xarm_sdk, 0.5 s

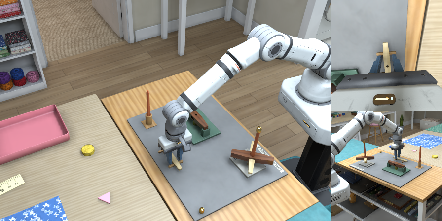R 739 103 937, 0 1 -100, 99 15 0, 31. Base. Camera 1058 889 1953, -25 -69 -68, -94 34 0
arm.set_servo_cartesian([739.2, 103.2, 937.0, 179.9, -0.3, 98.9])
arm.set_gripper_position(239)
base.move(0.0, 0.0, 0.0)

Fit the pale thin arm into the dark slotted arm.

arm.set_servo_cartesian([739.1, 102.5, 929.9, 179.9, -0.3, 98.9])
arm.set_gripper_position(0)
